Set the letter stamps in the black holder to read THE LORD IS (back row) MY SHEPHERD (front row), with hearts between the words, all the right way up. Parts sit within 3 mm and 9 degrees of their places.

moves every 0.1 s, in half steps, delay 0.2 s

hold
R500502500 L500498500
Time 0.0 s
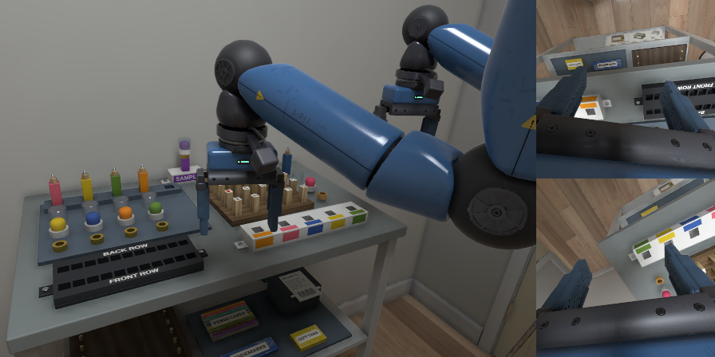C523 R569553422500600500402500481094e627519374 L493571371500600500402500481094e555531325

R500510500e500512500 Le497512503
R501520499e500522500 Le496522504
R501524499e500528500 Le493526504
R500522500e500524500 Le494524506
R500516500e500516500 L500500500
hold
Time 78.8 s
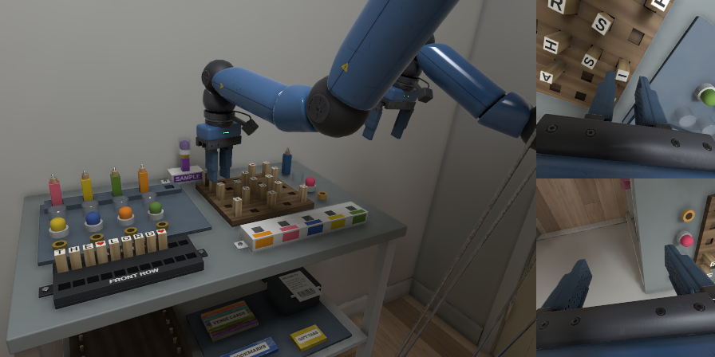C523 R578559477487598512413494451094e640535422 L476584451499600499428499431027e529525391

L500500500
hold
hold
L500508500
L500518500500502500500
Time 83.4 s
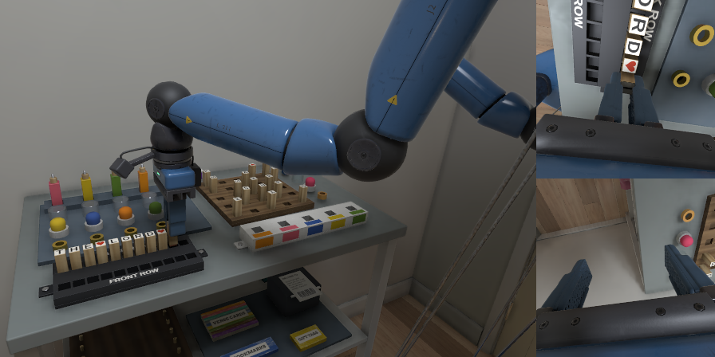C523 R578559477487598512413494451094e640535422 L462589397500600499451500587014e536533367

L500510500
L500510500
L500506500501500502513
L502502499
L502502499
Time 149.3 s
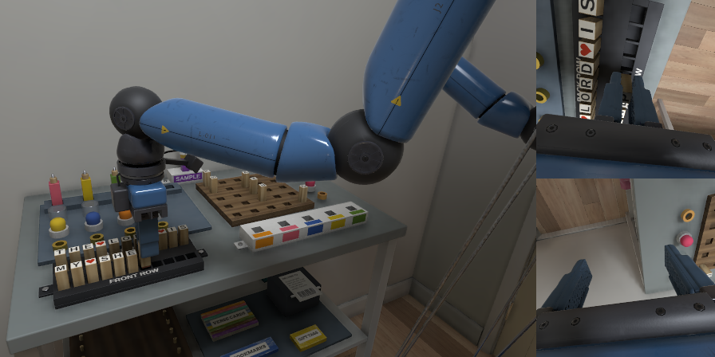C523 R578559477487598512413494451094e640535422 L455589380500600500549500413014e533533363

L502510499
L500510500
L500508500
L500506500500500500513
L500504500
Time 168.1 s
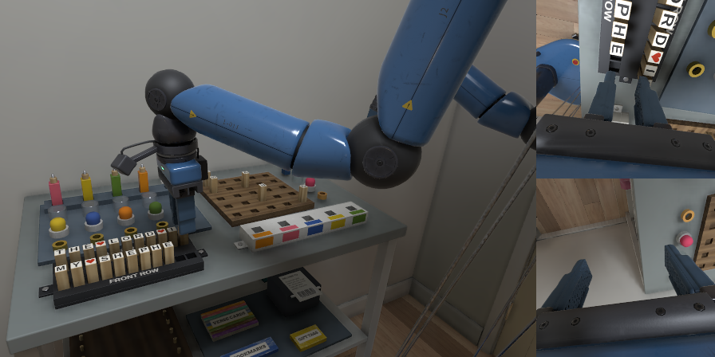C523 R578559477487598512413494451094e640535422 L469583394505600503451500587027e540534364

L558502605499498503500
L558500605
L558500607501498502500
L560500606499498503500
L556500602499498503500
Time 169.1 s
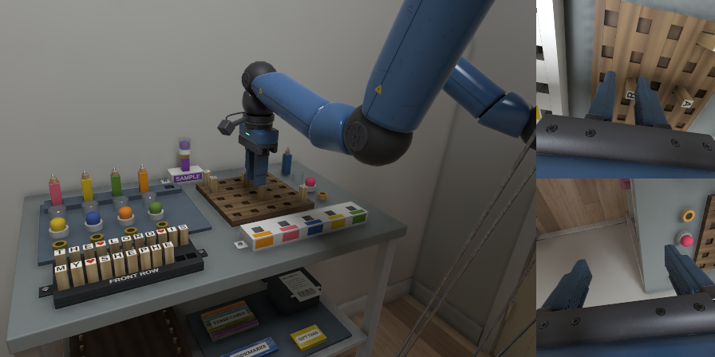C523 R578559477487598512413494451094e640535422 L500583449500600500449500586027e543532382

L504506507
hold
L500500500
hold
L500502500
L500508500
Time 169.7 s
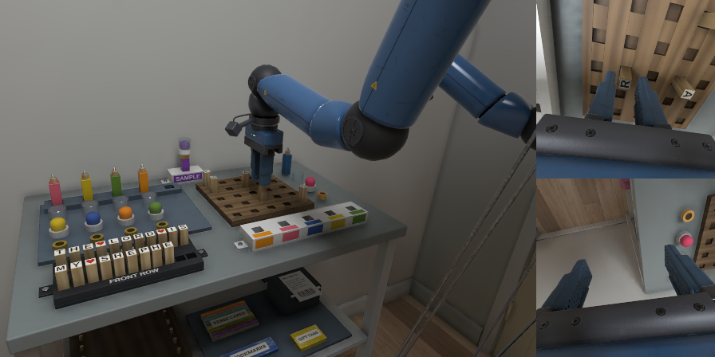C523 R578559477487598512413494451094e640535422 L501585452500600500449500586027e542531384

L500516500
L500526500
L500530500
L500524500
L500514500501500502473
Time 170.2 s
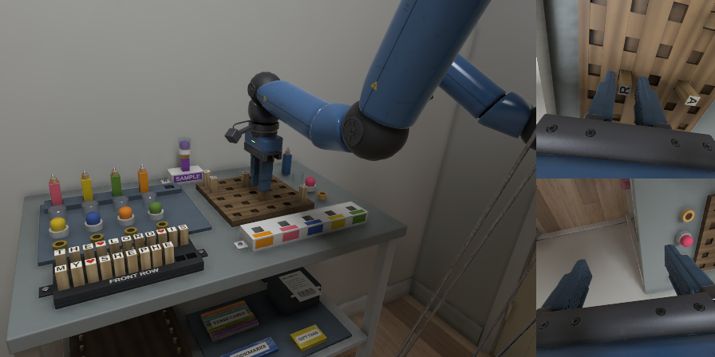C523 R578559477487598512413494451094e640535422 L501589452500600500449500586027e542531384

L500506500
L500502500500500500500
hold
hold
hold
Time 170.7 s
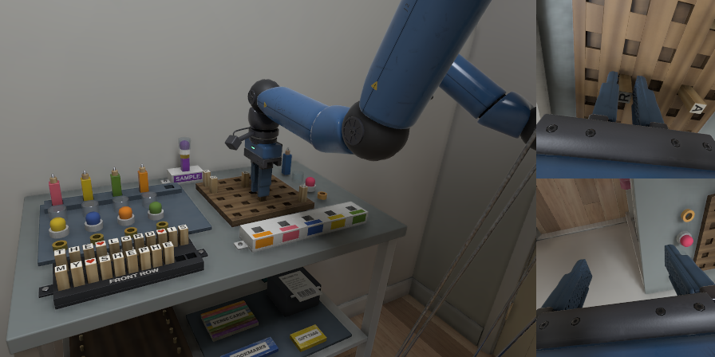C523 R578559477487598512413494451094e640535422 L501592452500600500449500586015e543531384

hold
L502492499
L501482497
L501466497500494500500
L497452495500486500500
L490444476500464500500
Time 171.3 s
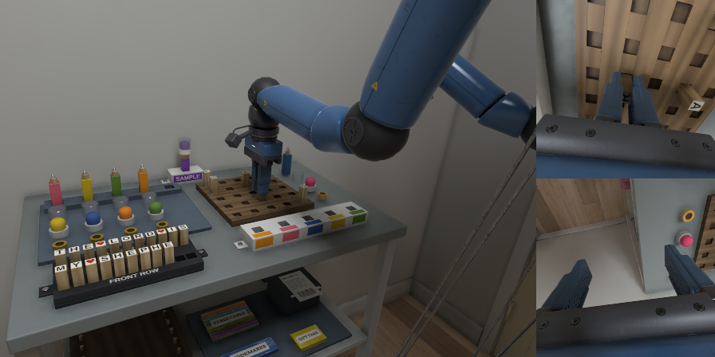C523 R578559477487598512413494451094e640535422 L501590452500600500449500586014e543531383

L482446455500440500500
L472464436499418498500
L466484423499404498500
L466496419500398500500
L464498420498396501500
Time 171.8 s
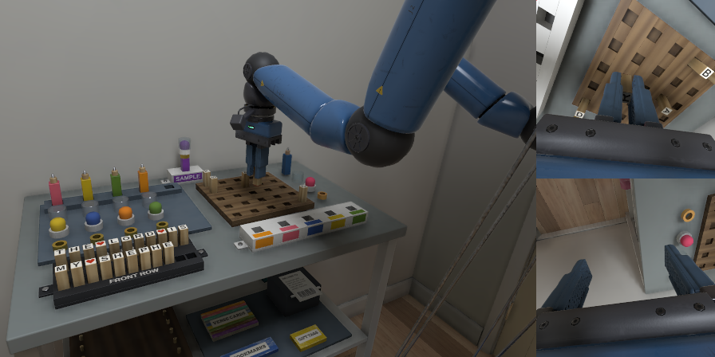C523 R578559477487598512413494451094e640535422 L497577443500600500417500555014e543533379

L465500421498396501500
L466500423500396500500
L464500424500396500500
L462500425500398500500
L462500425500398500500
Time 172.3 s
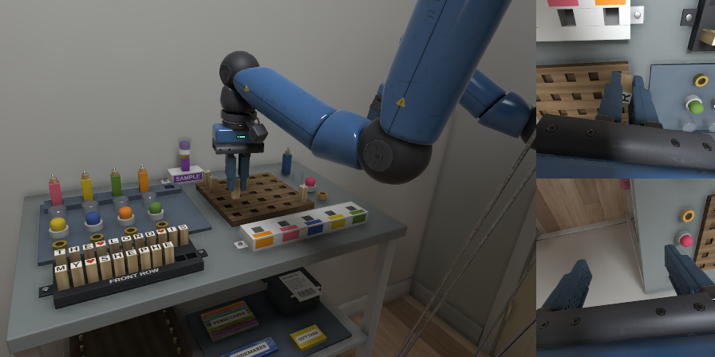C523 R578559477487598512413494451094e640535422 L486577419500600501412500452014e546535368

L463500427498396501500
L463500427498396501500
L461502428500398500500
L462512434500406500500
L467526443500418500500
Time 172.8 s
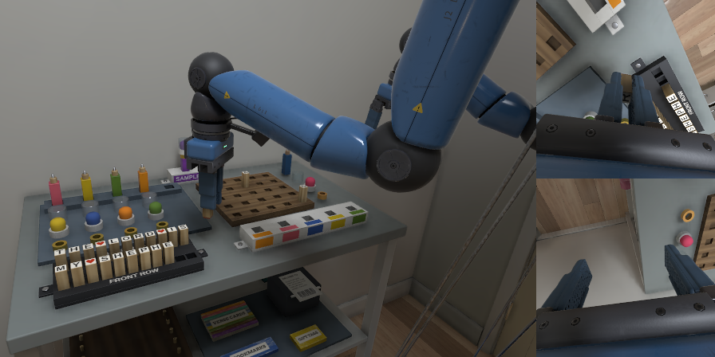C523 R578559477487598512413494451094e640535422 L477577401500600500481500402014e547535364

L477538463500440500500
L487540482498462501500
L495532494498482501500
L499518498500494500500
L500508500
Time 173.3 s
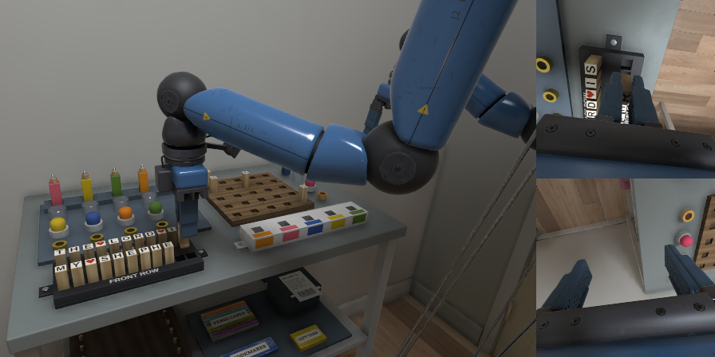C523 R578559477487598512413494451094e640535422 L470585388500600500546500411014e545535362

hold
hold
hold
L497500499
L494504496
L494506496
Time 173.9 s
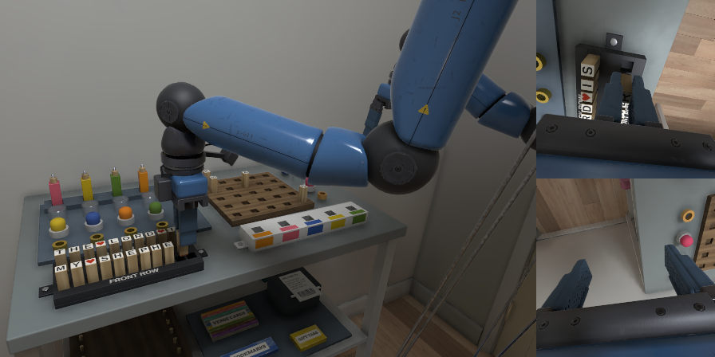C523 R578559477487598512413494451094e640535422 L469587387500600500549500413014e545535362

L496508497
L499510498
L502510499
L502510499
L500512500
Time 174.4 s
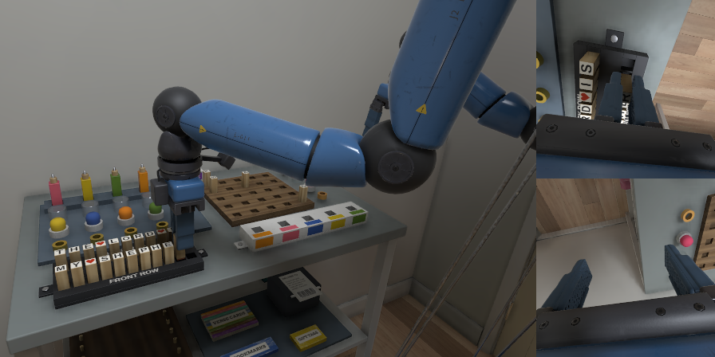C523 R578559477487598512413494451094e640535422 L468589387500600500549500413014e544535363

L500510500
L500506500
L500504500500500500513
L500504500
hold
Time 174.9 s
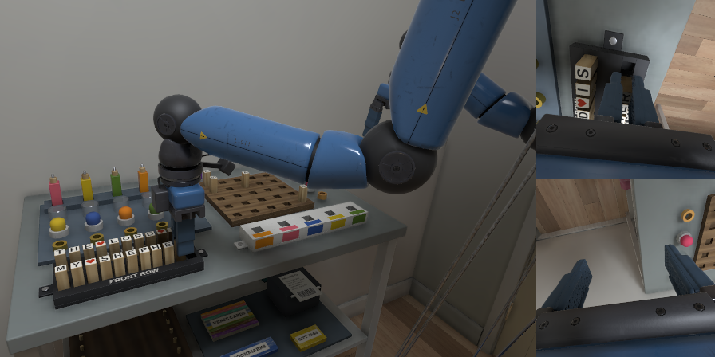C523 R578559477487598512413494451094e640535422 L468592387500600500549500413014e544535362

hold
hold
hold
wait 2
L500488500
L503476501
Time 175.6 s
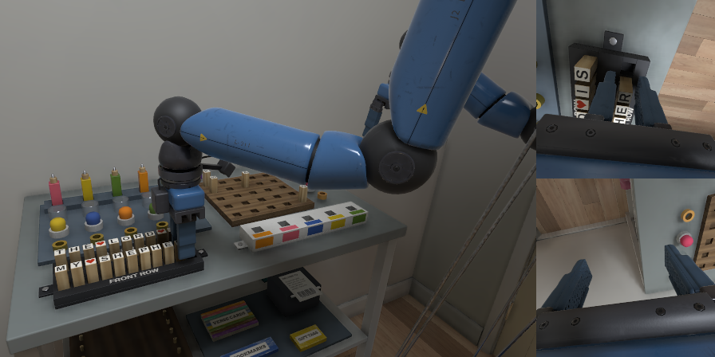C523 R578559477487598512413494451094e640535422 L468593387500600500549500413027e544535362

L510460511500502500500
L522452525500506500500
L544462552500518500500
L566478577500532500500
L576492589500546500500
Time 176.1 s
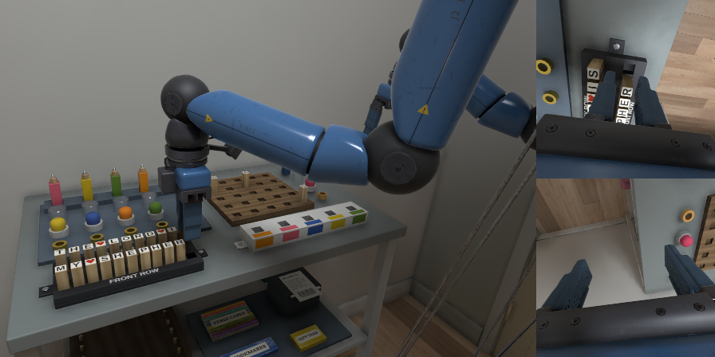C523 R578559477487598512413494451094e640535422 L471584391500600500545500411027e545535363

L580498592500554500500
L580500592500558500500
L578500593501558497500
L578500593501558497500
L578502593502560499500
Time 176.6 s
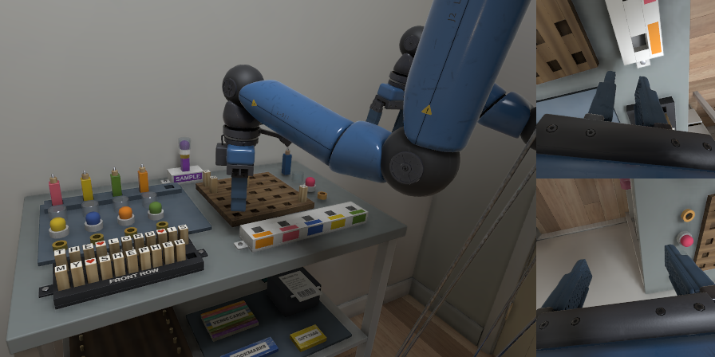C523 R578559477487598512413494451094e640535422 L492582415499600499500499400027e552536363

L578502593502560499500
L580500592500560500500
L577500591500560500500
L572502585501558497500
L558504571501552497500
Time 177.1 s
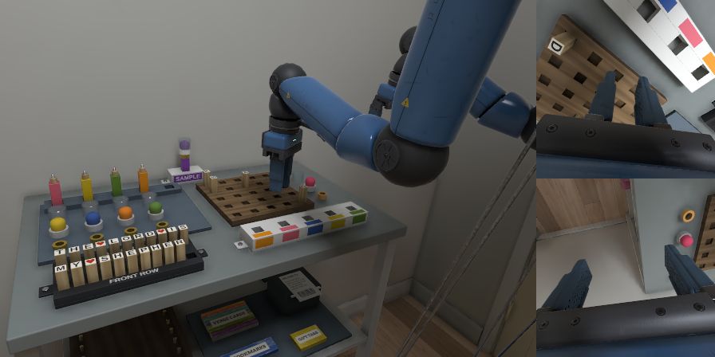C523 R578559477487598512413494451094e640535422 L514582440499600499447499415027e552535370

L546508555502546499500
L529510535502532499500
L515510517500520500500
L505506506
hold
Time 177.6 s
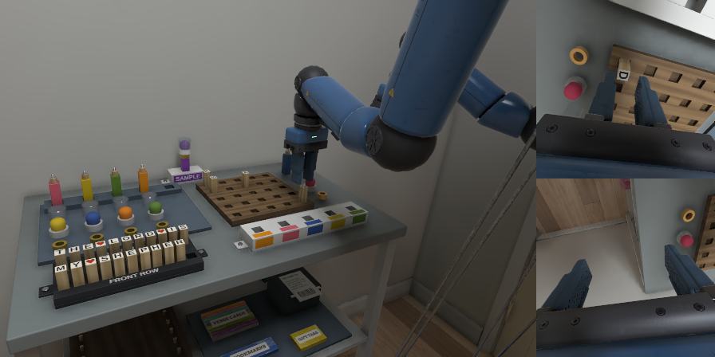C523 R578559477487598512413494451094e640535422 L526584455500600500418499443027e551534379

hold
L500510500
L500518500500502500500
L499526498
L500530500
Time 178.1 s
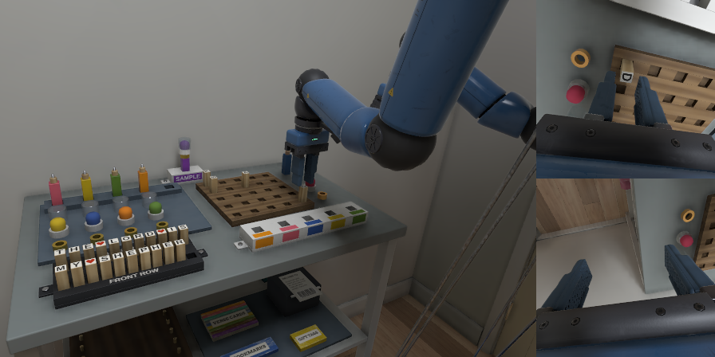C523 R578559477487598512413494451094e640535422 L527587456499600500416499446027e551533380

L500526500
L500514500502500499473
L500506500
L500502500500500500500
hold
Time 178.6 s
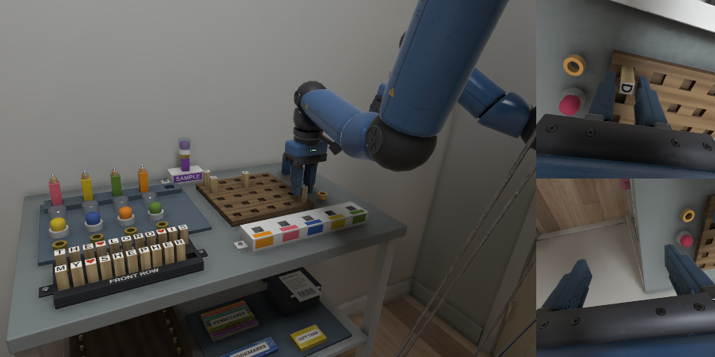C523 R578559477487598512413494451094e640535422 L527592456500600500416500446027e551534379

hold
hold
L500496500
L499488498
L499476498
L497454495500506500500
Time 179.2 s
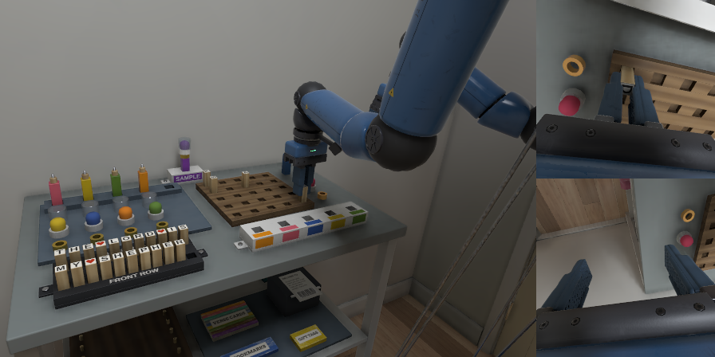C523 R578559477487598512413494451094e640535422 L527592456500600500416500446014e551534380

L491438487500516500500
L469442460500532500500
L443458432500546500500
L429478413497558499500
L425492405498566501500
